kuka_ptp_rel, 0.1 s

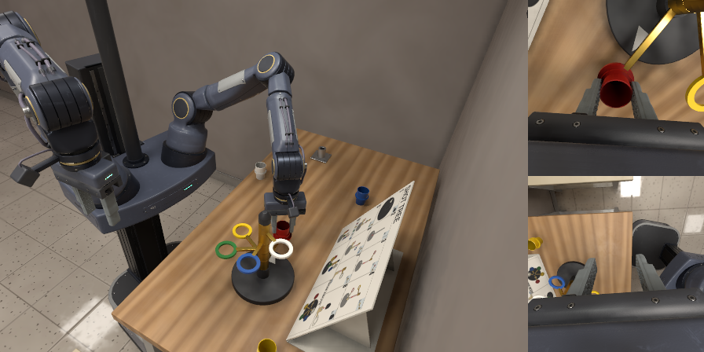R joints -48 13 -56 83 -9 87 68, 423 -300 359, 0 0 -100, -97 -25 0, 54. L joints 9 55 31 82 -51 65 -2, 544 118 83, 0 0 -100, -69 -72 0, 39. Torso joints 580. Base. Camera 956 -454 816, -51 60 -61, 75 66 2

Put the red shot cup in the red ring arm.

L: PTP_REL {A1 0.05, A2 0.20, A3 -0.12, A4 0.02, A5 -0.13, A6 -0.24, A7 0.03}
L: GRIP(31.3)
